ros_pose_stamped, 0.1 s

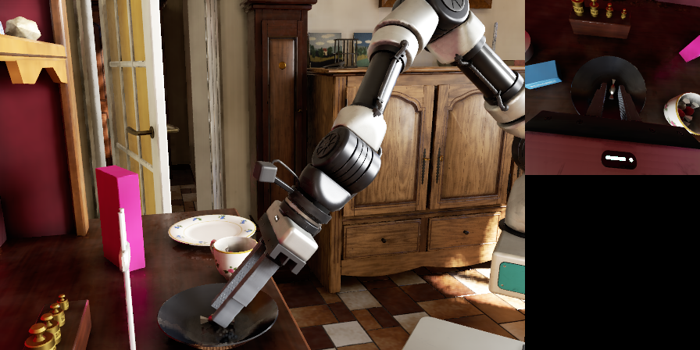R 389 546 29, 49 41 -77, 64 -76 0, 28. Camera 13 1019 372, 53 -82 -24, -84 -54 -1
pose: {position: {x: 0.3895, y: 0.5461, z: 0.0290}, orientation: {x: -0.883, y: -0.322, z: -0.319, w: 0.118}}
gripper: {position: 0.0281}

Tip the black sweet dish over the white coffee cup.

pose: {position: {x: 0.3809, y: 0.5387, z: 0.0502}, orientation: {x: -0.880, y: -0.330, z: -0.322, w: 0.115}}
